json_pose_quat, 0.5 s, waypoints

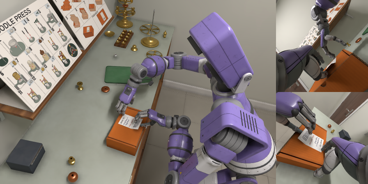R 500 -84 94, 5 -8 -100, 32 95 -6, 75, tips 15 2 124, 22 91 125, 4 92 125, -13 93 121. L 410 -3 105, 74 20 -64, -67 15 -73, 29, tips 16 -23 123, 21 -68 125, 4 -68 125, -13 -68 122. Base. Camera 320 701 1000, 12 -71 -69, -97 -24 8
{"right": {"position": [0.500, -0.084, 0.094], "rotation": [0.033, 0.159, 0.986, -0.036], "gripper": 0.075, "thumb": [0.015, 0.002, 0.124], "index": [0.022, 0.091, 0.125], "middle": [0.004, 0.092, 0.125], "ring": [-0.013, 0.093, 0.121]}, "left": {"position": [0.410, -0.003, 0.105], "rotation": [0.377, -0.619, 0.660, -0.199], "gripper": 0.029, "thumb": [0.016, -0.023, 0.123], "index": [0.021, -0.068, 0.125], "middle": [0.004, -0.068, 0.125], "ring": [-0.013, -0.068, 0.122]}, "base": [0.000, 0.000, 0.000]}

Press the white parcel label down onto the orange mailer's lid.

{"right": {"position": [0.499, -0.085, 0.089], "rotation": [0.032, 0.161, 0.985, -0.044], "gripper": 0.076, "thumb": [0.016, 0.001, 0.124], "index": [0.021, 0.095, 0.125], "middle": [0.004, 0.091, 0.125], "ring": [-0.013, 0.092, 0.121]}, "left": {"position": [0.407, -0.002, 0.105], "rotation": [0.376, -0.619, 0.661, -0.198], "gripper": 0.033, "thumb": [0.013, -0.020, 0.124], "ring": [-0.013, -0.069, 0.122]}}
